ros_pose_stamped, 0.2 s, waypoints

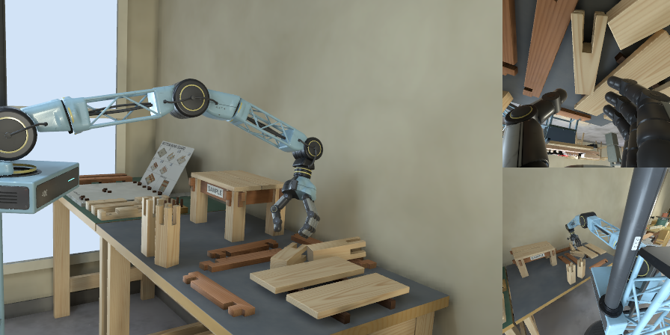R 862 268 138, -18 -34 -92, 89 -45 0, 69, tips 0 -47 176, 30 45 178, 0 45 178, -30 46 178. Base. Camera 638 -1277 565, 5 99 -15, 100 -4 5
pose: {position: {x: 0.8616, y: 0.2679, z: 0.1378}, orientation: {x: 0.836, y: 0.512, z: -0.170, w: 0.102}}
gripper: {position: 0.0692}
thumb: {thumb_x: 0.0000, thumb_y: -0.0474, thumb_z: 0.1758}
index: {index_x: 0.0303, index_y: 0.0452, index_z: 0.1782}
middle: {middle_x: 0.0000, middle_y: 0.0451, middle_z: 0.1779}
ring: {ring_x: -0.0303, ring_y: 0.0456, ring_z: 0.1785}
base: {forward: 0.0000, left: 0.0000, turn_left: 0.000}

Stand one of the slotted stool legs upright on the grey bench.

pose: {position: {x: 0.8599, y: 0.2684, z: 0.1290}, orientation: {x: 0.836, y: 0.513, z: -0.169, w: 0.102}}
gripper: {position: 0.0698}
thumb: {thumb_x: 0.0000, thumb_y: -0.0478, thumb_z: 0.1758}
index: {index_x: 0.0303, index_y: 0.0458, index_z: 0.1782}
middle: {middle_x: 0.0000, middle_y: 0.0457, middle_z: 0.1779}
ring: {ring_x: -0.0303, ring_y: 0.0460, ring_z: 0.1785}
base: {forward: 0.0001, left: 0.0000, turn_left: 0.000}
